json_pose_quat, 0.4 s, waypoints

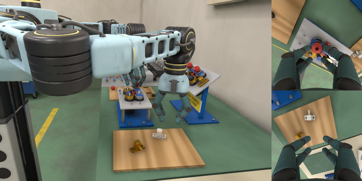R 496 -290 136, 1 1 -100, 94 -35 0, 31, tips 19 -23 131, 19 24 131, -19 23 131, -19 -23 131. L 430 22 141, 0 0 -100, 53 -85 0, 29, tips 18 23 131, 19 -23 131, -19 -19 131, -19 19 131. Base. Camera 308 -759 392, 16 93 -34, 99 -16 3
{"right": {"position": [0.496, -0.290, 0.136], "rotation": [0.001, -0.822, -0.569, -0.005], "gripper": 0.031, "thumb": [0.019, -0.023, 0.131], "index": [0.019, 0.024, 0.131], "middle": [-0.019, 0.023, 0.131], "ring": [-0.019, -0.023, 0.131]}, "left": {"position": [0.430, 0.022, 0.141], "rotation": [0.002, -0.961, -0.277, 0.001], "gripper": 0.029, "thumb": [0.018, 0.023, 0.131], "index": [0.019, -0.023, 0.131], "middle": [-0.019, -0.019, 0.131], "ring": [-0.019, 0.019, 0.131]}, "base": [0.000, 0.000, 0.000]}

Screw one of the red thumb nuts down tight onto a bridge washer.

{"right": {"position": [0.496, -0.289, 0.136], "rotation": [0.001, -0.819, -0.574, -0.001], "gripper": 0.030, "thumb": [0.018, -0.024, 0.131], "index": [0.019, 0.024, 0.132]}, "left": {"position": [0.440, 0.014, 0.141], "rotation": [0.002, -0.802, -0.598, 0.002], "gripper": 0.034, "thumb": [0.018, 0.025, 0.131], "index": [0.019, -0.025, 0.131], "middle": [-0.019, -0.025, 0.131], "ring": [-0.019, 0.024, 0.131]}}
